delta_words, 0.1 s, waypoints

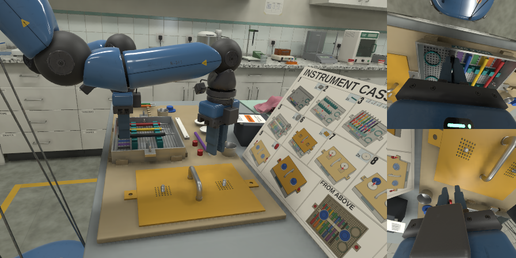R 71 287 587, 0 100 0, -73 0 -68, 18. L -175 294 664, 0 100 0, -23 0 97, 9. Base. Camera 355, 2 38 93, 100 -6 0

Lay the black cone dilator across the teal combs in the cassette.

R left 1 tipaway 0 L right 1 down 8 away 1 cw 1 close 9 B501500500
